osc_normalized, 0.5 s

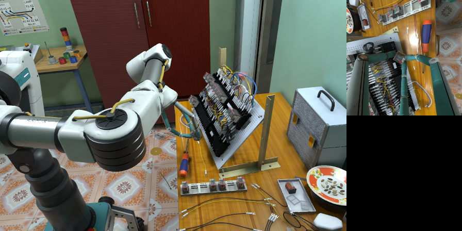R 586 16 117, 48 -14 -86, -63 62 -46, 19, tips 0 -30 200, 7 5 199, -8 5 199. Base. Camera 563 -655 672, -4 82 -57, 99 -2 -11

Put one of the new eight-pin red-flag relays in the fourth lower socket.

[-0.061, 0.449, 0.038, -0.276, -0.319, 0.638, 0.95, 0.000, 0.000, 0.000, 0.000, 0.000, 0.000, 0.000, 0.000, 0.000, 0.000, 0.000, 0.000]
